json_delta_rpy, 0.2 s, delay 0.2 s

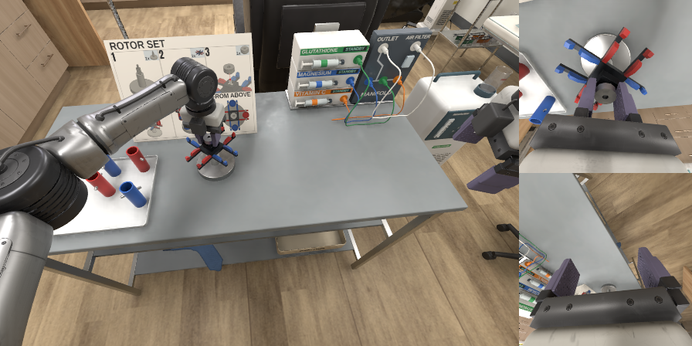R 455 -363 290, 1 1 -100, -96 27 -1, 94. L 669 124 126, 0 0 -100, -24 -97 0, 30. Base. Camera 232 -2 584, 57 -1 -82, -2 -100 0

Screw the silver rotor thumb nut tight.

{"left": {"position": {"x": -0.1, "y": 0.7, "z": -0.1}, "rotation": {"roll": 0.0, "pitch": 0.0, "yaw": -19.8}, "grip": 0.27}}
